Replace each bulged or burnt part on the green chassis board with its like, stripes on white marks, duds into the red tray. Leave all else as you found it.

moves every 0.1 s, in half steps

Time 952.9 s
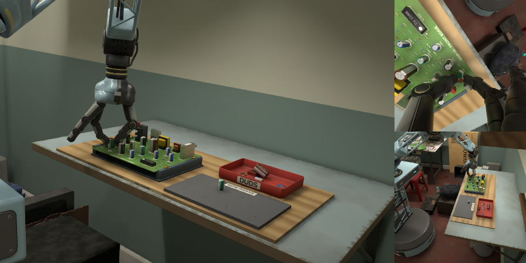C514 R446581535496600499402496480009t500483674i530610669m500515677r470606672e467446442

Ri500492505r500502498
R501492499t500519492i500492505m500470485
R501480499t500516493m500474487r500505497
R511464497t500514494m500476489
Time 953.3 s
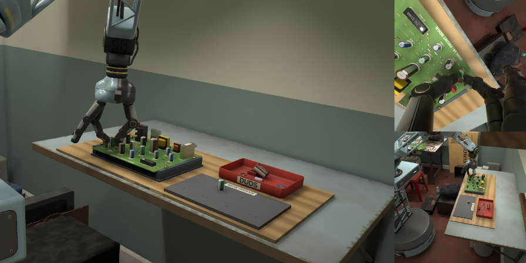C514 R446579535496600499402496480009t500483675i530601674m500515677r470603674e467445441

R527450493t500513495i500499500m500478491e516480471
R554448487500500503500t500512496m500480492
R584456480t500511496i500499500m500481492
R604472475i500497501
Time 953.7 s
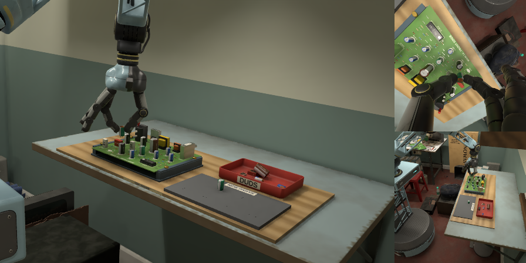C514 R456570532495600499402495480010t500482675i530599675m500516677r470608671e472442435

R612486475500500503500t500511496m500482493
R614496474499502504500i500497501
R616502474i500498501m500483493
R614504474500500503500t500510496
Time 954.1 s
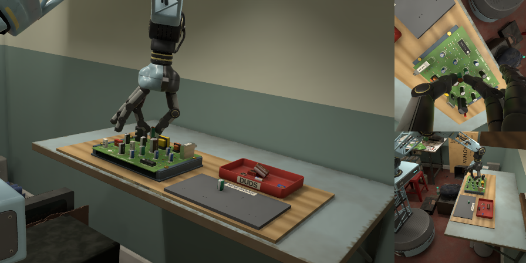C514 R478568527493600498402493481010t500482675i530595676m500516678r470608671e483443427

R612506472
R615506472500500503500
R614504474
R614504474499500501500
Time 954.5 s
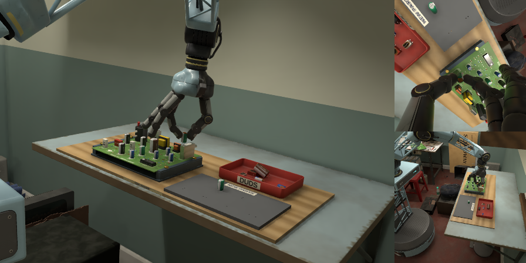C514 R501569522491600498402491480010t500482675i530595676m500516678r470608671e493448421

R614506474499500501500
R614506474500500503500
R614506474500500503500
R614504474
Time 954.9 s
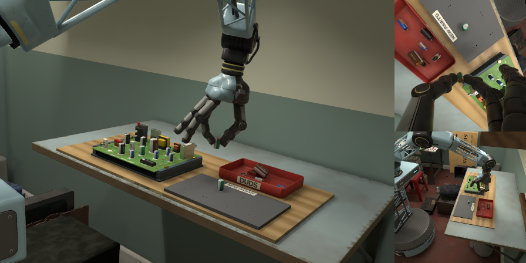C514 R524570517489599498403489480010t500482675i530595676m500516678r470608671e502454417

R614506474499500501500
R614512474
R614518474500502503500
R601528478
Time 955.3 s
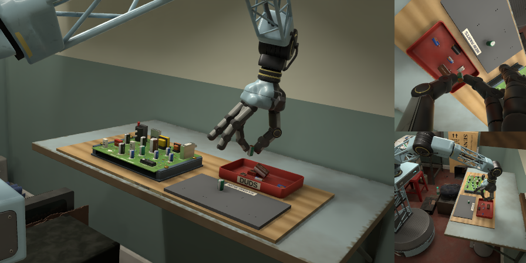C514 R548572512487599497403487480010t500482675i530595676m500516678r470608671e510464416

R581536480
R554540487
R528536495
R510526499
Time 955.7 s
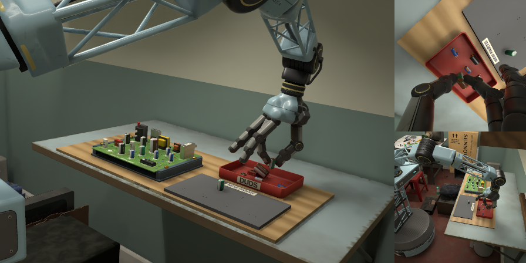C514 R560579509486599497403486481010t500482675i530595676m500516678r470608671e514474416

hold
R500502500500500500500
hold
R500500500
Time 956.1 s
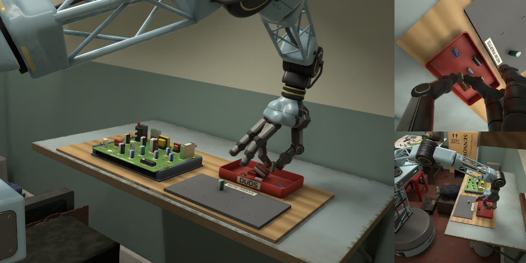C514 R560581509486599497403486481010t500482675i530595676m500516678r470608671e515475417

R499502499
R501514499
R503528500t500507497m500487495
R503532500t500503499m500496498
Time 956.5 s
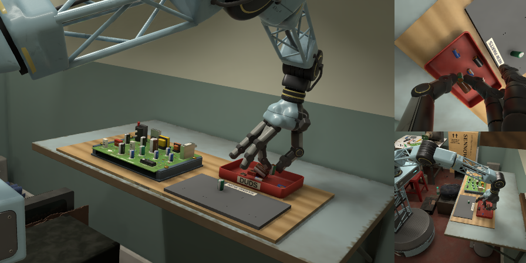C514 R561584509486599497403486481010t500482675i530595676m500516678r470608671e515477417

R500524500t500499500m500501500
hold
Rt500499500
R500500500t500499500m500500499
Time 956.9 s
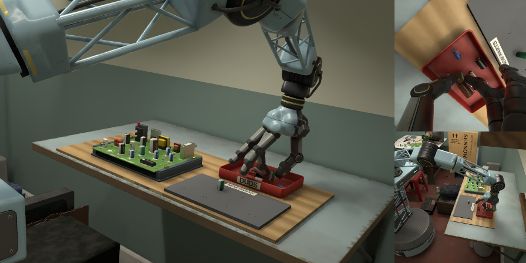C514 R561587509486599497403486481014t500481675i530595676m500518678r470608671e516478418

Rt500497500m500502500
Rt500495500m500504500
Rt500496500
Rt500498500i500515492r500508494
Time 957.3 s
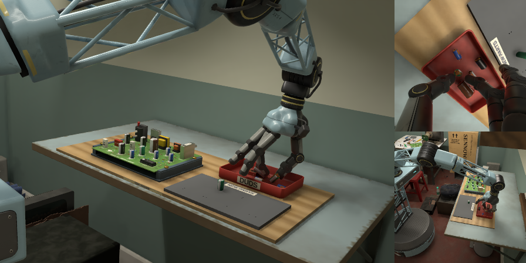C514 R561587509486599497403486481021t500477675i530595676m500521678r470608671e516478418

Rt500499500i500517491r500507495
R497496497i500516490m500501500r500512490
R490486493i500515489r500510492
R475478485500500497500i500513490r500507494
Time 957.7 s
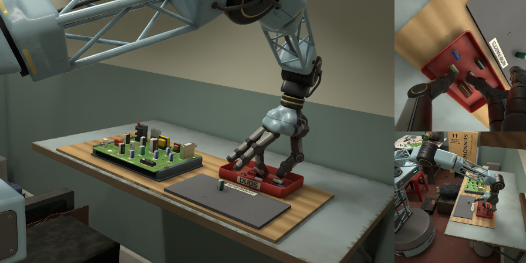C514 R560586509486599497403486481023t500476675i530614665m500522678r470615665e515477417

R457476475i500510492r500506495e491444467
R436478465500498494500e485426459
R419480453500500494500
R406482446502500493500i500501499r500505496
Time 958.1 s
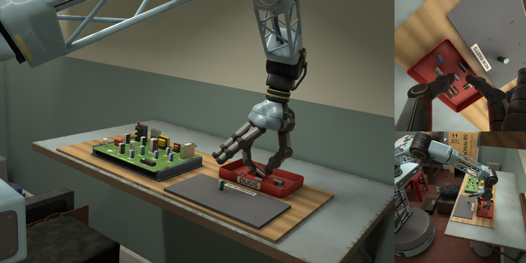C514 R549582502490600498402490480023t500476675i530624658m500522678r470618663e512462409

R401484443503500494500r500505496
R408490445501500496500r500505496
R419492453500500497500r500504496
R438498465500500497500
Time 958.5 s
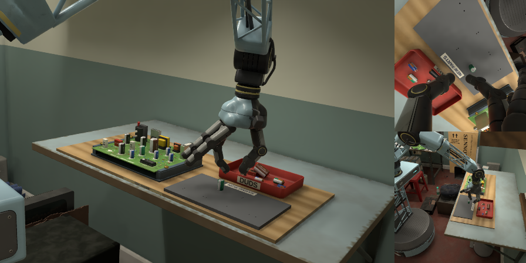C514 R530580491495600499402495480023t500476675i530624657m500522678r470622659e504445401

R458504477r500503497
R475506485r500505496
R489504494499500501500
R497500497r500502498
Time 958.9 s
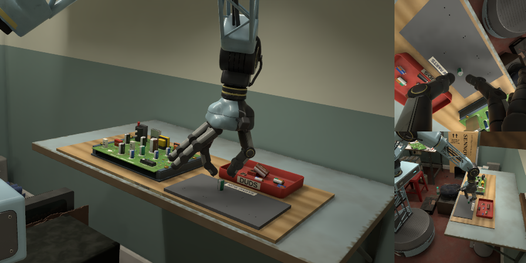C514 R524581488496600499402496480023t500476675i530624657m500522678r470625657e501441400

hold
hold
R500510500
R500520500
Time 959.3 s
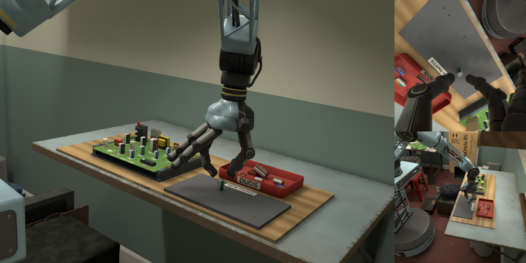C514 R524582488496600499402496480023t500476675i530624657m500522678r470625657e501442400

R501530499
R500530500t500501500m500499500
R499524499t500504500m500495500
R499514501
